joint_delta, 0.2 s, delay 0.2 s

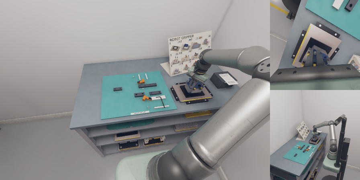R joints 70 40 48 96 -33 60 -133, 475 -317 102, 0 0 -100, 84 54 0, 9. Torso joints 532. Base. Head -9 49. Camera 10 138 661, 65 -10 -75, -15 -99 0

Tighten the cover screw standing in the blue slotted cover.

R430465392496581477929492 B500500500 E499500
